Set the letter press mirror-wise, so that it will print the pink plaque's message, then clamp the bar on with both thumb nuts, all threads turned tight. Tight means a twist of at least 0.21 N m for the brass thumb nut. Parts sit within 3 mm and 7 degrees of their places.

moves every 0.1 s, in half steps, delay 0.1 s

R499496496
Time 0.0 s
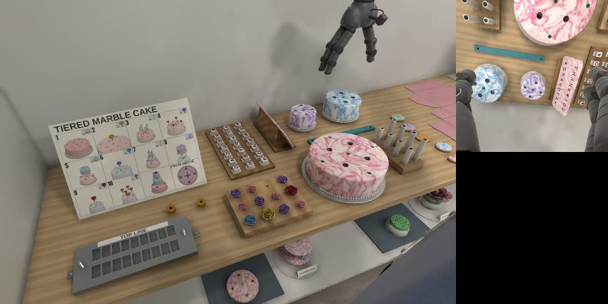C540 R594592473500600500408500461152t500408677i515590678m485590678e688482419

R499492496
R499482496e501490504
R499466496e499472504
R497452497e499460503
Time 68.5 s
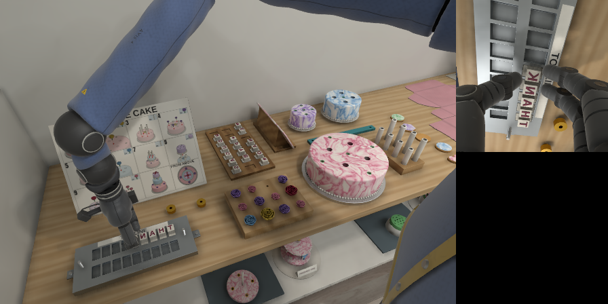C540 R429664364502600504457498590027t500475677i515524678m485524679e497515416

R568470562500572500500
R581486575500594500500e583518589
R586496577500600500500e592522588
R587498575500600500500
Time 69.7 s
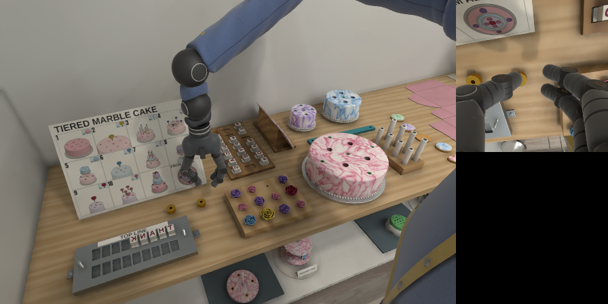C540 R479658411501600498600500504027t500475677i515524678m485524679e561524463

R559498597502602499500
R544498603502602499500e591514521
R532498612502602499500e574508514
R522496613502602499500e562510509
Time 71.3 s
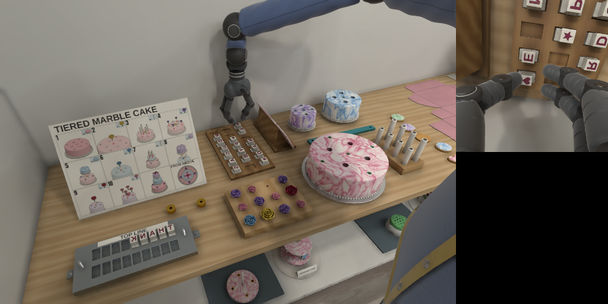C540 R504660502501600499409500459027t500475677i515524678m485524679e601535471

Re489512499
R499498496503500501500
hold
hold
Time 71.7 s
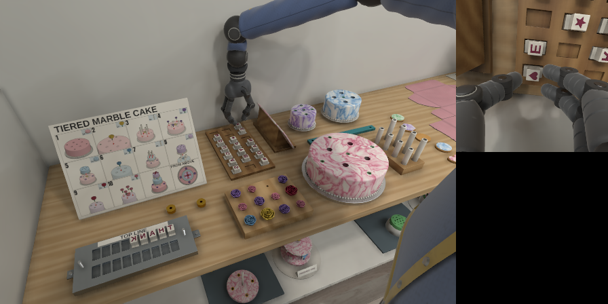C540 R505663505501600500408501460027t500475677i515524678m485524679e600536471

R501496497
hold
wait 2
R499496496
hold
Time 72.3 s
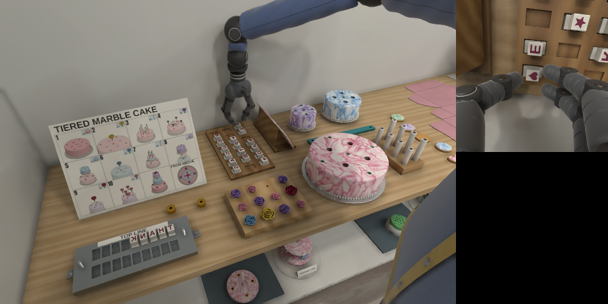C540 R505663505500600500408501460027t500475677i515524678m485524679e600536471

R499496496
R501496496
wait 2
R499506498
R500514500500498500500
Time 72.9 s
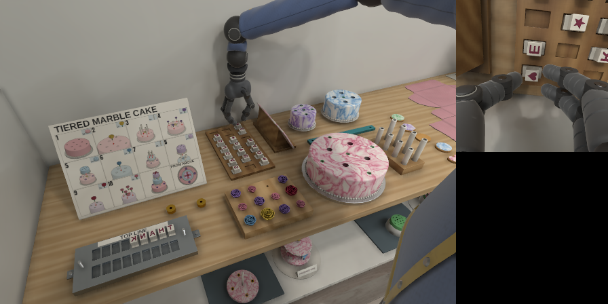C540 R505663505500600500408501460027t500475677i515524678m485524679e600536471

R500520500
R499518498
R499514498
R501506497
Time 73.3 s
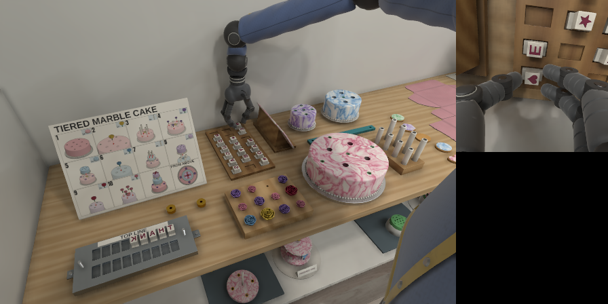C540 R505668505501600500409501460027t500475677i515524678m485524679e599538470

R501502497
hold
hold
hold
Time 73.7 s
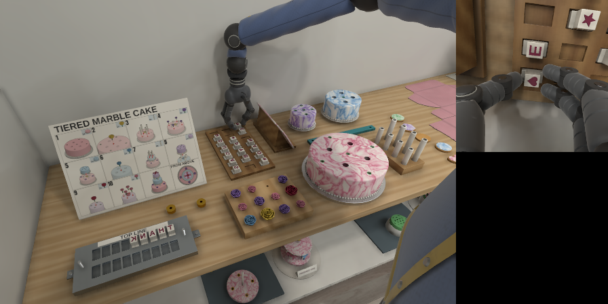C540 R504669505500600500409501460027t500475677i515524678m485524679e598539470

Rt500506500i500495500m500493500
hold
Rt500506500i500495500m500493499
Rt500501499i500495500m500498499
Ri500495500
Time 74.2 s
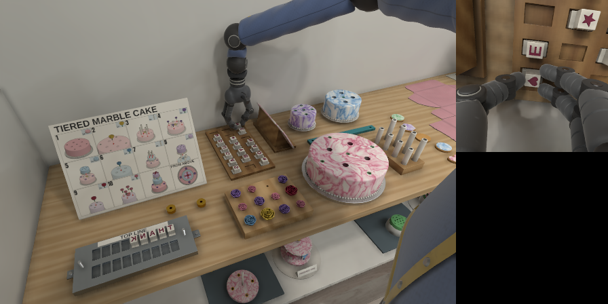C540 R505669505500600500409501460018t500479677i515519678m485520679e598539470

Rt500504499i500499500m500496499
Rt500508498i500498499m500494499
Rm500495499
Rt500506498i500497498m500495498
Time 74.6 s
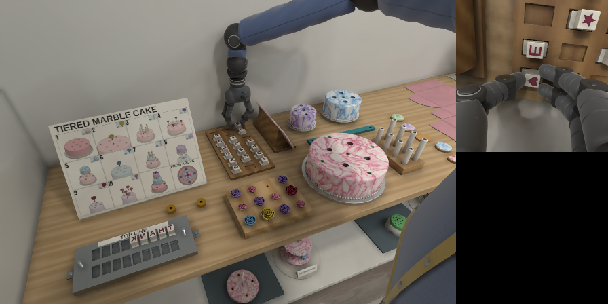C540 R505669505500600500409501460016t500480677i515518679m485519679e598539470

hold
hold
hold
R501486496t500506498m500494498
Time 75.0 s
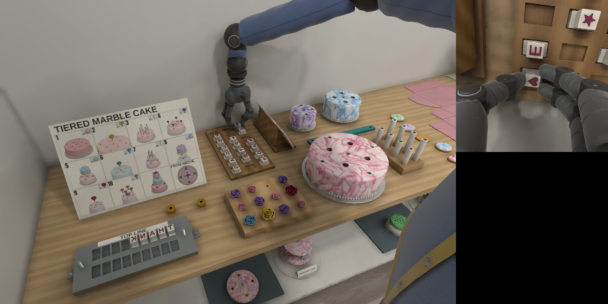C540 R505669505500600500409501460016t500480677i515518678m485519679e598539470

R501470496
R500448494500494500500
R498426488500480500500e503468503
R492418463500456500500e505456503
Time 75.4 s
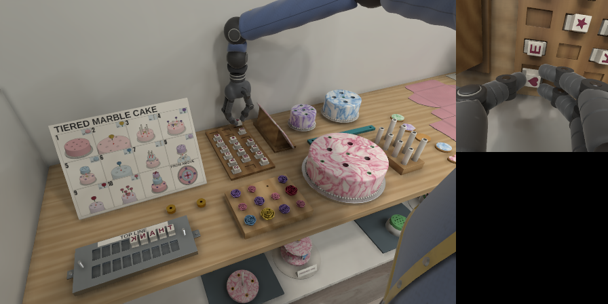C540 R505662505500600500410500456016t500480677i515518678m485519679e600536471

R485424427500428500500t500507498i500496499e506454500
R481446395499408498500m500493498
R476472375497400499500
R473492366497398499500
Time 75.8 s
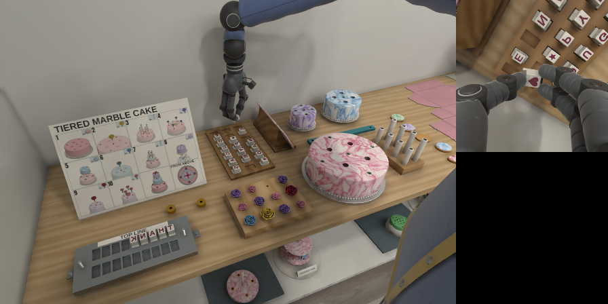C540 R501649488500600501446501416016t500481677i515518678m485519679e603527471

R473498364497398499500
R472498362497396499500e457486497
R472498362498396501500e450482495
R473498364498398501500e445488493
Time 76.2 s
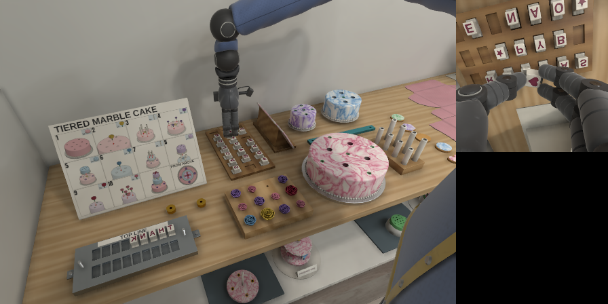C540 R495649460500600500520500402016t500481677i515518678m485519679e597524471

R473498364497398499500e439494493
R471500366497398499500e427494488
R463494367498398501500
R452498371497398499500
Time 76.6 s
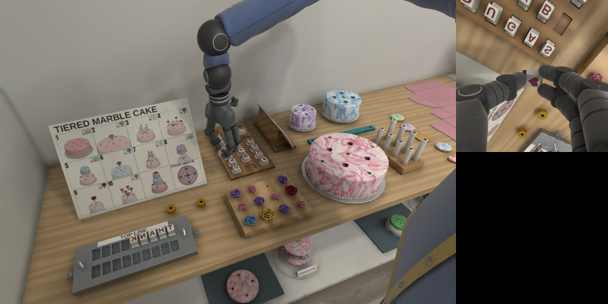C540 R489649432501600500581500442016t500481677i515518678m485519679e583521469

R436500382499398498500e387490469
R417496392500396500500e378486460
R408496399498398501500e374490448
R402496406497398499500e376488443
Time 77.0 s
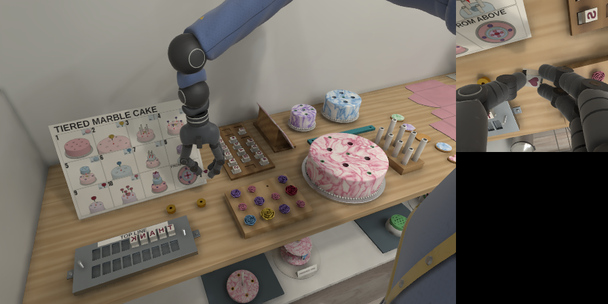C540 R474649408501600501599499514015t500481677i515518678m485519679e558518462

R399496409500396500500e376486435
R399496409500398500500e377482426
R401498408500398500500e387482423
R400496406501396502500e391482416
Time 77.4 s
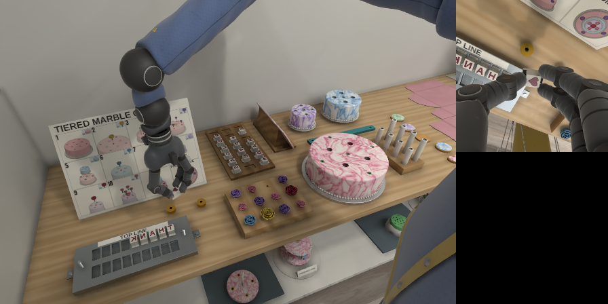C540 R452649388502600501562498578015t500481677i515518678m485519679e531514448

R403498409501398502500e398484411
R401502410499398503500e402486406
R406518413500400500500
R422536429501416502500
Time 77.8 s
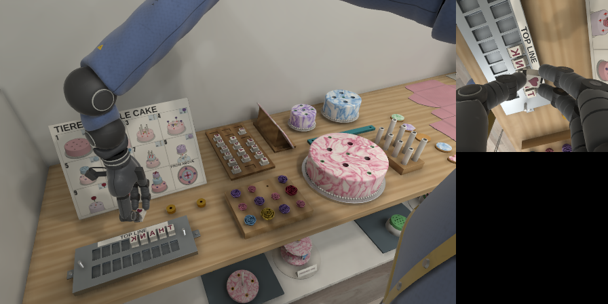C540 R431650370501600502492498600015t500481677i515518678m485519679e508510428

R451558453501442502500
R478564478499468503500
R493556492
R499534498
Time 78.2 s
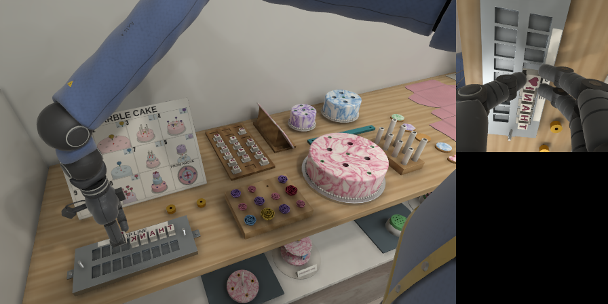C540 R421662361500600502456498590015t500481677i515518678m485519679e495514414

R501514497
hold
hold
hold
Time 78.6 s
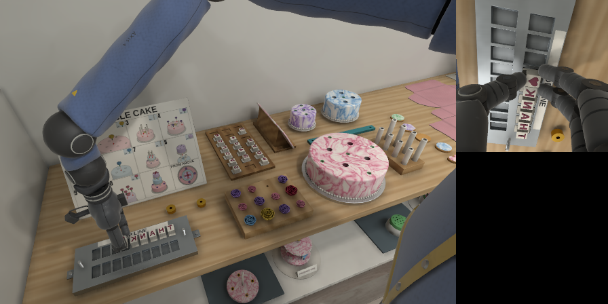C540 R421665360499600502456498590015t500481677i515518678m485519679e495518413

hold
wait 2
R502498499
R504498499
hold
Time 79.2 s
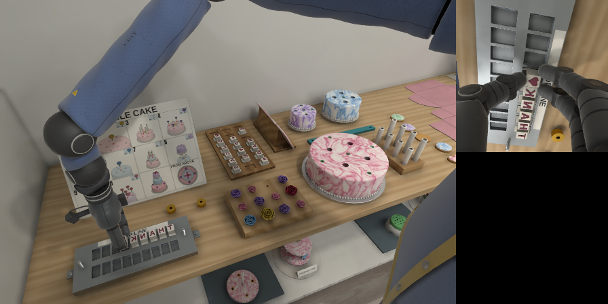C540 R421665361499600502456498590015t500481677i515518678m485519679e495518413

R501498497
hold
hold
R499500496501500497500
R499502496503500495500
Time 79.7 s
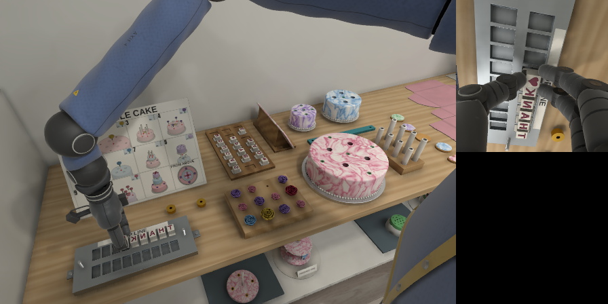C540 R422665361499600502456498590015t500481677i515518678m485519679e495518414

R499506496
R499508498
R501510497
R501508497500500500500
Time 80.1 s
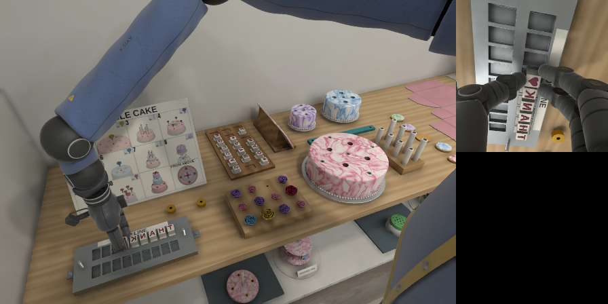C540 R421667361502600503456498590015t500481677i515518678m485519679e493519411

hold
R499500498
hold
hold
Rt500505498i500497499m500494498
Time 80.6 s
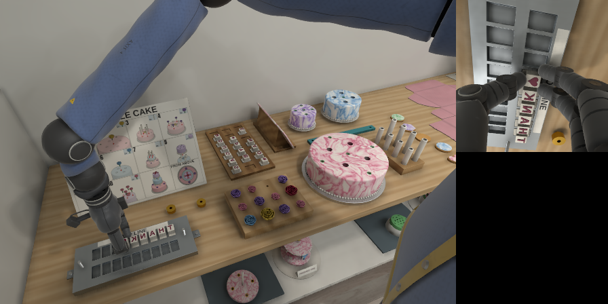C540 R421669361502600503456498590015t500481677i515518678m485519679e493520411

Rt500502500i500499500m500498500
Rt500499500i500501500m500501500
Rt500498500i500502500m500502500
Rt500497500i500504500m500503500
Rt500496500i500505500m500504500
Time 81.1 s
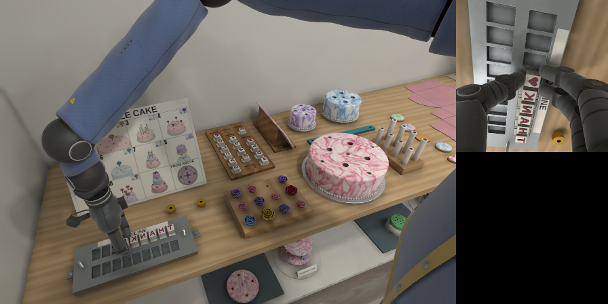C540 R421669361502600503456498590019t500478677i515519678m485521679e493520411

Rt500496499m500504499
Rm500502499
hold
hold
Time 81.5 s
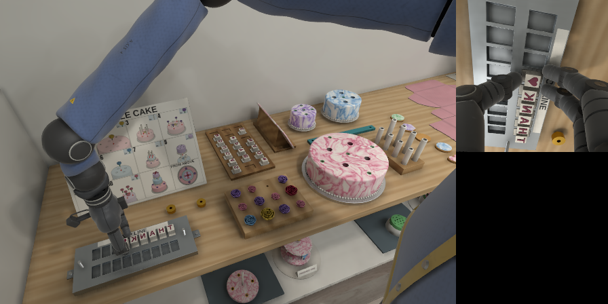C540 R421669361502600503456498590028t500474676i515524678m485524678e493520411

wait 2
R501494497
R504480499
R509464503500502500500
R525454517500518500500
R544452532500538500500
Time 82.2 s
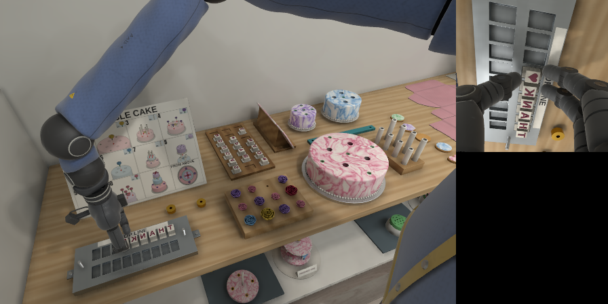C540 R422665361502600503457498590028t500474676i515524678m485524678e494518413

R561464545500568500500
R572482552497594499500
R578496559497606499500e578532584
R576498559500608500500
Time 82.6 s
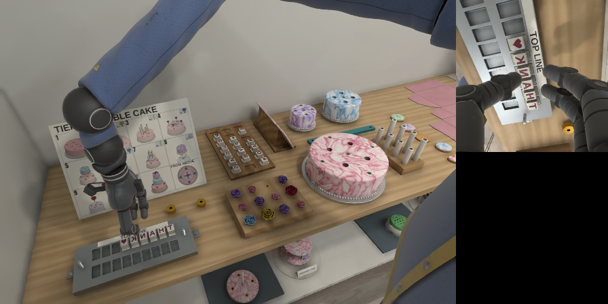C540 R434658370502600501502499600028t500474676i515524678m485524678e507517427

R575498556502608499500
R577498555499608498500
R575498557500608500500
R575498557502606499500e589528561
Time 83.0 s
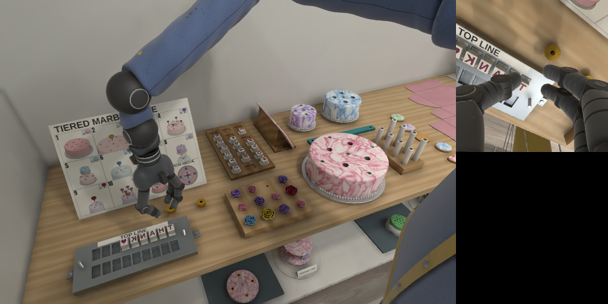C540 R450658384502600499573499569028t500474676i515524678m485524678e525523444

R573498556502606499500e589522553
R574498558500608500500e594522551
R573498563499610498500e595524547
R566496567500608500500e593520541
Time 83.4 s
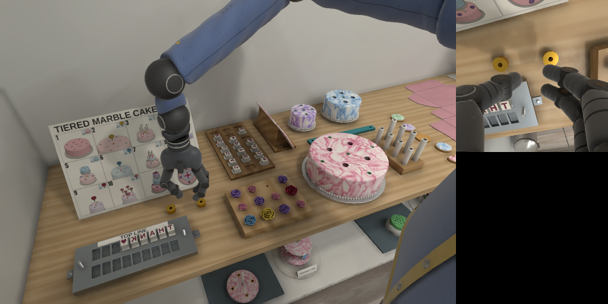C540 R466658397500600499600500496028t500474676i515524678m485524678e546528456

R560500569502606499500e594520537
R556498574501606497500e588518530
R550496576501606497500e586514527
R551498578501608497500e585516523
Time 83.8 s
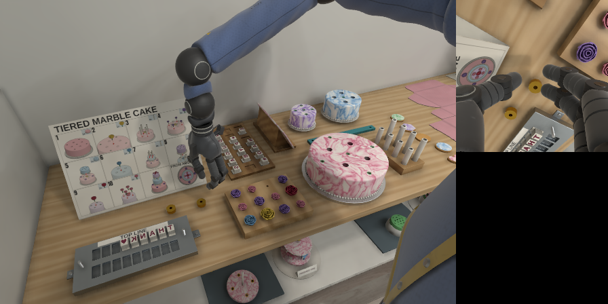C540 R479658412499600499568500426028t500474676i515524678m485524678e566532464

R549496581502608499500e586512520
R547496581502608499500e583510517
R549498581500608500500e578510513
R547496579500608500500e575512509
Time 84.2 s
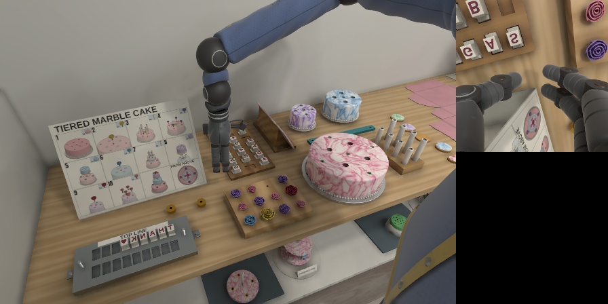C540 R490658430499600500494500400028t500474676i515524678m485524678e584534469

R547496579501608497500e568508507
R547500579501604497500e563510505
R544504578500588500500e562512503
R544510572500566500500e553508502
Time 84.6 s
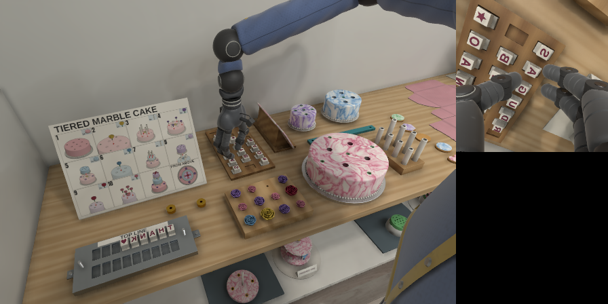C540 R500658448500600500425500434028t500474676i515524678m485524678e599536471

R534522554502536499500
R521526533
R508518512
hold
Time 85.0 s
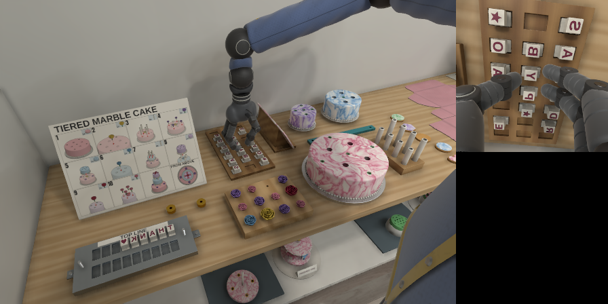C540 R507662460500600500408500460028t500474676i515524678m485524678e607537471

hold
R501496497500500500500
hold
hold
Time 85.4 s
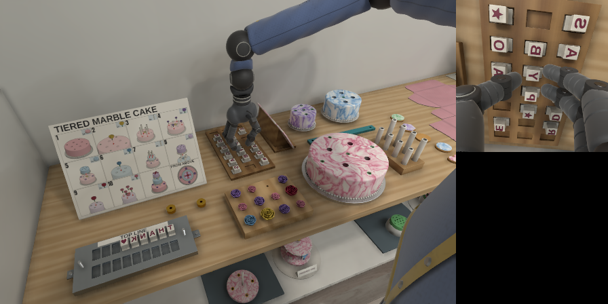C540 R507663461500600500408500460028t500474676i515524678m485524678e607538471

hold
hold
R499496496
R498496494
R499496496
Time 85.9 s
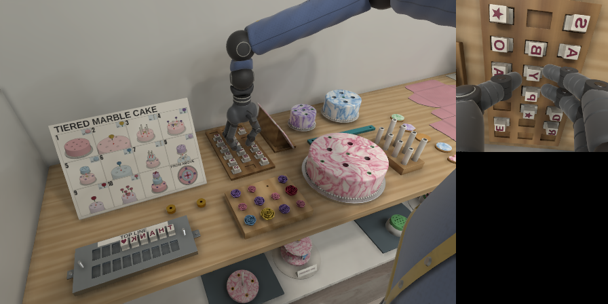C540 R507664461500600500408500460028t500474676i515524678m485524678e607538471

hold
hold
hold
R499506498
R497516499502500499500
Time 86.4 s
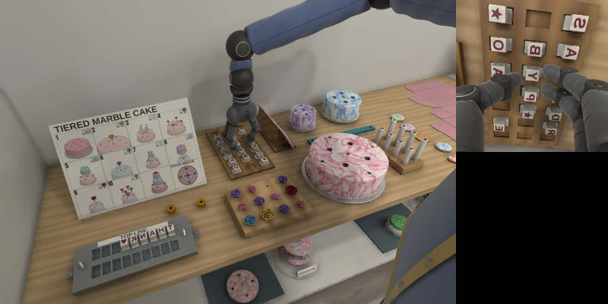C540 R507664461500600500408500460028t500474676i515524678m485524678e607538471

R497520499
R499518498
R501514497
R501510497
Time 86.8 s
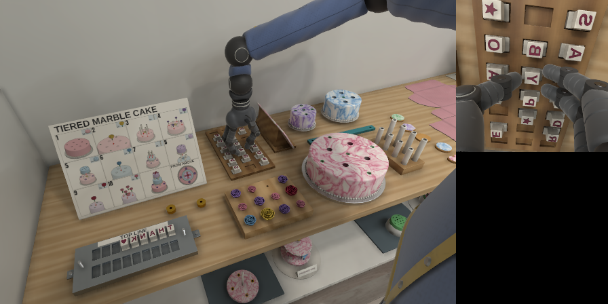C540 R507668461501600500408501460028t500474676i515524678m485524678e605540470

hold
hold
hold
R501496496t500505500i500495500m500495500
hold
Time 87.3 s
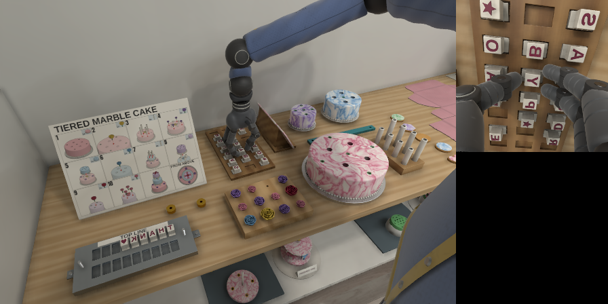C540 R507669461501600500408501460027t500474676i515524678m485524678e605541470

R501498496i500495500m500495500
Rt500505500i500495500m500495500
Rt500499500i500495500m500499500
R501494497t500501500i500499500m500499500
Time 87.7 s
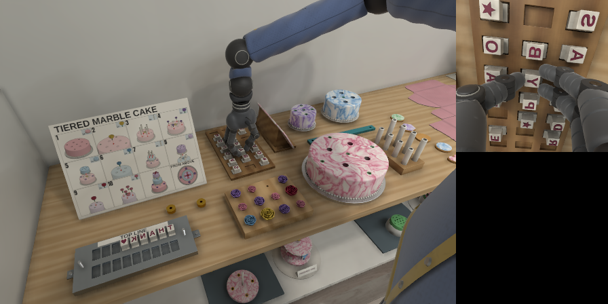C540 R507670461501600501408501460017t500479677i515518678m485519679e605541470

R501482496t500504499i500498499m500497499
R498464494500498500500t500506498m500496498
R491446484500486500500
R481438468500470500500i500497499m500495499e488472502
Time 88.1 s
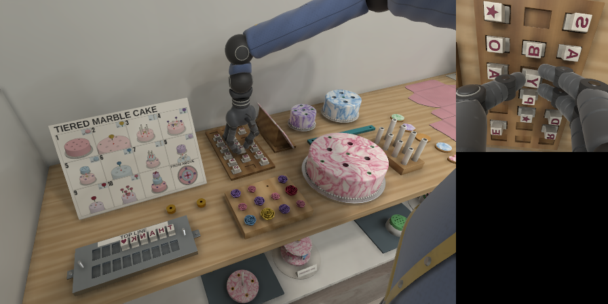C540 R506665460500600501409500458016t500480676i515518678m485519678e606539470

R468444445500442500500i500496499m500495499e466474500
R457462426500414500500t500505499e447482498
R449480414500400500500m500494498e434488496
R449494414499400498500t500506498e429496494
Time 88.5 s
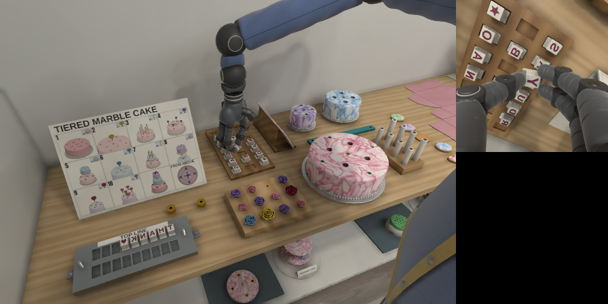C540 R499655448500600501439500420015t500480677i515517678m485519678e600534471

R448496412499398498500e424498491
R450498411498398501500e420494488
R450498411498398501500e424492487
R448494412498398501500e419494482
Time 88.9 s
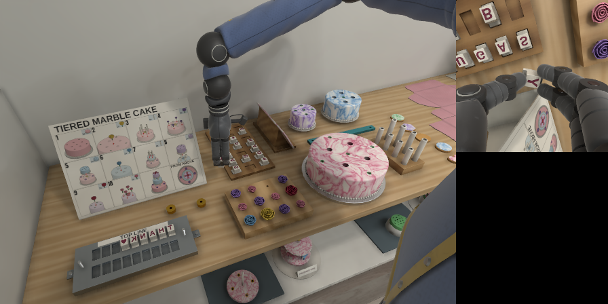C540 R488655430500600500510500400015t500481676i515516678m485519678e583532469

R448496412498398501500e413494478
R446496412498398501500e414490475
R445498415500398500500
R444498417500398500500
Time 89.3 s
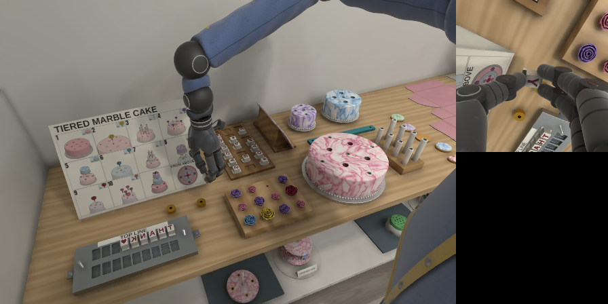C540 R476655412501600499576499435015t500481676i515516678m485519678e564530464

R437496422498400501500e408486463
R434498425498400501500
R427496429501398502500
R426498434500398500500e404482443
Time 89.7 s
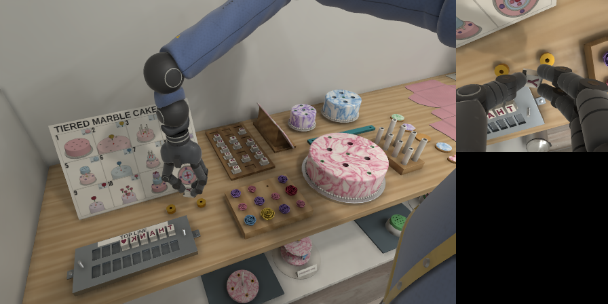C540 R464655397501600499600499494015t500481676i515516678m485519678e544527456

R425496436500398500500e407476440
R420496436501396502500
R423498437501398502500
R423498437500398500500
